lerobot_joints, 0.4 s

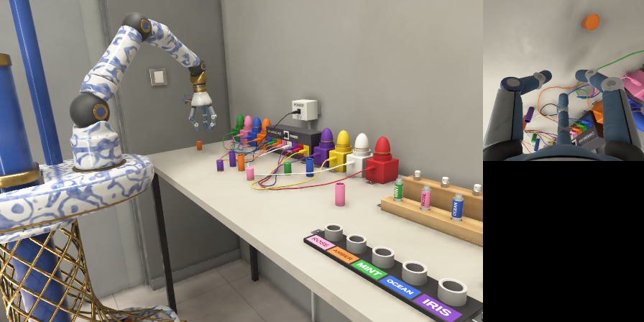R joints -26 36 0 86 -1 57 28, 535 233 125, 3 0 -100, 100 -1 3, 44, tips 0 -30 147, 26 15 147, -26 15 147. Torso joints 553. Base. Camera -77 -1142 360, 48 84 -26, 86 -51 -7
{"j1.pos": -26.4, "j2.pos": 35.9, "j3.pos": 0.0, "j4.pos": 85.6, "j5.pos": -0.8, "j6.pos": 56.9, "j7.pos": 27.7, "grip.pos": 31, "thumb_x.pos": 0.0, "thumb_y.pos": -29.9, "thumb_z.pos": 146.7, "index_x.pos": 26.5, "index_y.pos": 14.9, "index_z.pos": 147.2, "middle_x.pos": -26.1, "middle_y.pos": 15.2, "middle_z.pos": 147.1, "t1.pos": 553.3, "forward.pos": 0.0, "left.pos": 0.0, "turn_left.pos": 0.0}

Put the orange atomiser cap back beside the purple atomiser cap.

{"j1.pos": -34.3, "j2.pos": 48.9, "j3.pos": 0.7, "j4.pos": 68.2, "j5.pos": -0.9, "j6.pos": 62.2, "j7.pos": 36.1, "grip.pos": 31, "thumb_x.pos": 0.0, "thumb_y.pos": -30.4, "thumb_z.pos": 146.0, "index_x.pos": 26.1, "index_y.pos": 14.8, "index_z.pos": 147.1, "middle_x.pos": -26.1, "middle_y.pos": 15.1, "middle_z.pos": 147.2, "t1.pos": 553.3, "forward.pos": 0.0, "left.pos": 0.1, "turn_left.pos": 0.0}
